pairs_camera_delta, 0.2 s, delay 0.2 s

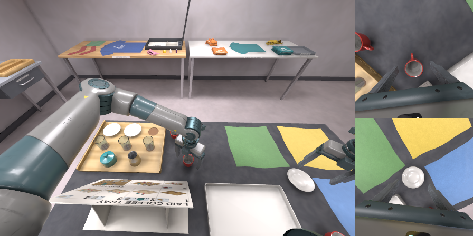R 596 234 558, 1 69 72, 75 48 -47, 100. L 55 220 677, 1 70 72, 83 40 -39, 110. Base. Camera 681, -1 -70 -72

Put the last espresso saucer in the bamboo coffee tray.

R: position x=+0 y=+0 z=+0 | L: position x=+0 y=+8 z=+7 rotation rx=+0.1 ry=+0.0 rz=+0.0 grip=-12 | base forward=+0 left=+0 turn_left=+0.0
